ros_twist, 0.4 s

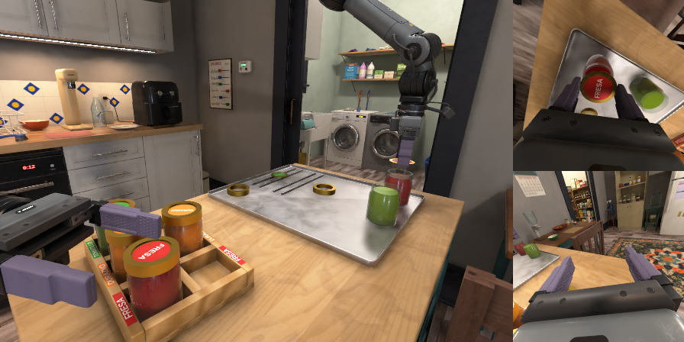R 544 -106 172, 66 74 -10, 75 -66 0, 94. L 402 630 143, 0 0 -100, 56 -83 0, 63. Base. Camera 809 -110 330, -81 50 -30, 52 86 1

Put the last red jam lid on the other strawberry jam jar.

right_twist: {linear: {x: 0.000, y: 0.000, z: 0.000}, angular: {x: 0.00, y: 0.00, z: 0.00}}
right_gripper: {position: 0.094}
left_twist: {linear: {x: 0.000, y: 0.002, z: -0.058}, angular: {x: 0.00, y: 0.00, z: 0.00}}
left_gripper: {position: 0.055}
cmd_vel: {linear: {x: 0.000, y: 0.000}, angular: {z: 0.000}}
